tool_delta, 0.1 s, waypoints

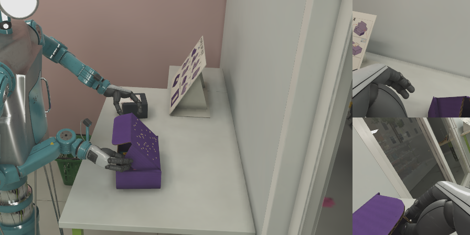R -123 819 1198, 90 31 31, 33 0 -94, 0, tips 17 38 124, 22 52 125, 4 52 125. L -143 787 1490, 41 64 -65, -85 0 -53, 60, tips 15 -10 125, 21 -86 126, 4 -84 126. Base. Camera 933, 2 47 88, 100 -5 0

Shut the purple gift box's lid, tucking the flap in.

R498500501500499500501t501516494i499489495m500495497 L543468521467450527530t500516500i500486500m500485500 B500500500
